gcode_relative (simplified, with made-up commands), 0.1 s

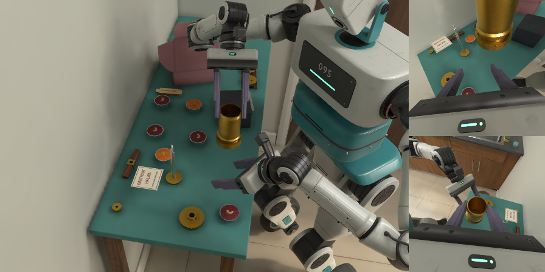R 402 -47 275, 36 61 -71, 86 -51 0, 57. L 433 7 103, 23 -69 -69, -95 -32 0, 84. Base. Camera 859 624 1025, -34 -61 -72, -88 48 1

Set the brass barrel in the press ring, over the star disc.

T1 G91 G1 X9.4 Y1.4 Z-12.1 A-0.1 B-0.1 C3.7 S47.0
T2 G91 G1 X3.2 Y0.4 Z-14.8 A-3.1 B-1.6 C0.8 S89.6
